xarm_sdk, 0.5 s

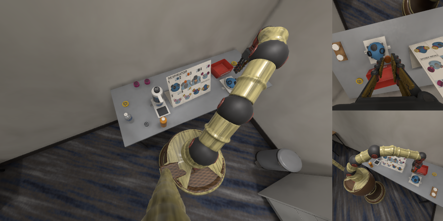R 547 -567 247, 0 1 -100, 2 100 1, 22. Base. Camera 36 169 936, 40 -10 -91, -25 -97 0
arm.set_servo_cartesian([547.2, -567.0, 246.8, 179.3, -0.2, 178.8])
arm.set_gripper_position(140)
base.move(0.0, 0.0, 0.0)

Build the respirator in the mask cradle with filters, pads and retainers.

arm.set_servo_cartesian([525.4, -649.7, 170.8, 179.9, 0.0, 178.9])
arm.set_gripper_position(111)
base.move(0.2, 0.2, 0.0)
